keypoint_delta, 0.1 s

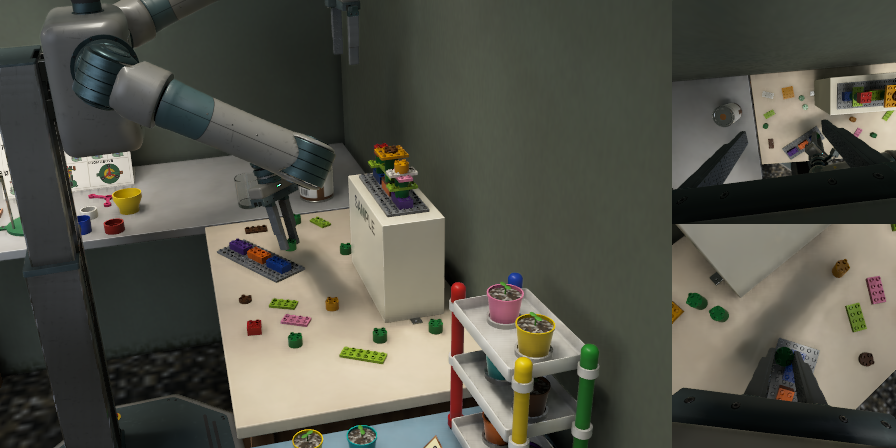R -160 836 1766, 22 96 -16, -60 0 -80, 30. L 6 409 1968, 0 100 0, 28 0 -96, 128. Base. Camera 911, -2 41 91, 100 5 0

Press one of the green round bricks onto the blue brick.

R472511498478501466509501517 L500500500500500500500500500 B500500500
